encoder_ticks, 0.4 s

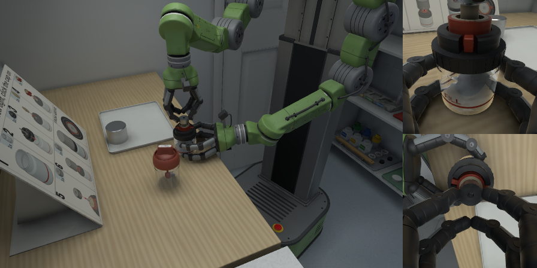R joints -18 0 55 62 114 156 158, 504 -53 121, 0 1 -100, 90 -44 -1, 22, tips 19 -18 146, 18 20 147, -18 7 143, -18 -6 143. L joints -17 -17 9 83 110 -28 -11, 511 -37 30, 75 -64 -14, -65 -76 0, 57, tips 18 35 145, 18 -39 147, -18 -39 147, -18 35 145. Torso joints 723. Base. Camera 962 533 571, -55 -61 -58, -74 68 -1
1839,2045,2669,2749,3343,3824,3844,22,19,-18,146,18,20,147,-18,7,143,-18,-6,143,1855,1859,2150,2996,3298,1734,1926,57,18,35,145,18,-39,147,-18,-39,147,-18,35,145,723,0,0,2048

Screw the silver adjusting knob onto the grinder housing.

1844,2054,2706,2677,3391,3767,3564,29,19,-22,147,18,25,147,-18,12,144,-18,-11,144,1855,1861,2147,2994,3304,1733,1922,42,18,3,135,18,8,129,-18,8,128,-18,-9,128,723,0,0,2048
